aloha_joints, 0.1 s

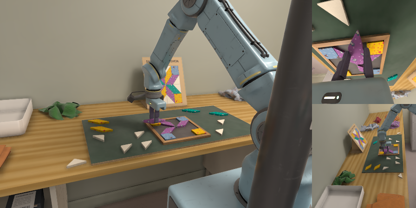R joints -9 41 3 103 -14 42 88, 569 102 64, 0 0 -100, 100 8 0, 32. Torso joints 434. Base. Camera -214 424 405, 87 -37 -32, -38 -92 4
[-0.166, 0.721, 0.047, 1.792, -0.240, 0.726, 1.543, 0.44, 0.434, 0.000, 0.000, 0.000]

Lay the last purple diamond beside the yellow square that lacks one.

[-0.143, 0.669, -0.029, 1.915, -0.133, 0.642, 1.706, 0.40, 0.434, 0.000, 0.000, 0.000]
